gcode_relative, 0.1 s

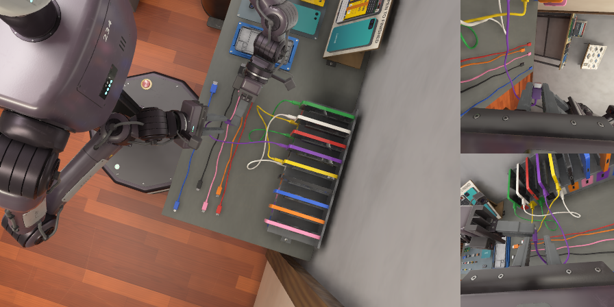R 336 6 180, 65 34 -68, 2 -90 -44, 23. L 372 33 161, -13 -90 -42, 1 -42 91, 16. Base. Camera 428 -171 1334, -4 10 -99, 95 31 0

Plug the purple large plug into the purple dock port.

T1 G91 G1 X6.2 Y4.7 Z-6.9
T2 G91 G1 X0.0 Y0.0 Z0.0 A0.0 B0.0 C0.0 S0.0
